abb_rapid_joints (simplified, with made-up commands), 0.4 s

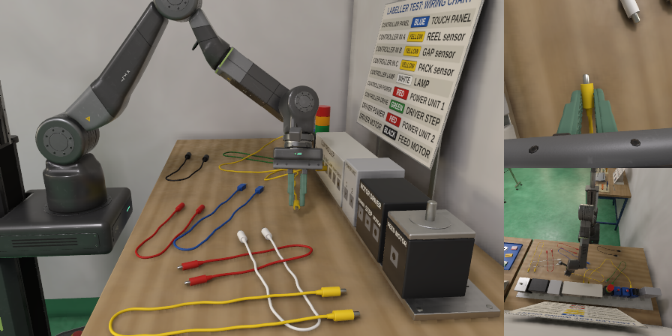R joints 3 49 78 -23 58 110, 612 -164 887, -5 -33 -94, -99 16 0, 13. Torso joints 432. Base. Camera 455 -1025 1242, 6 95 -30, 100 -7 -1
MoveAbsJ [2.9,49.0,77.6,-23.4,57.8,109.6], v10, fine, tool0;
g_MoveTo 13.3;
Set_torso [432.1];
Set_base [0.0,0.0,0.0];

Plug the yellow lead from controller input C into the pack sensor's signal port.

MoveAbsJ [-4.8,39.2,83.4,-23.0,59.9,103.6], v300, fine, tool0;
g_MoveTo 0.2;
Set_base [-0.1,0.0,0.0];
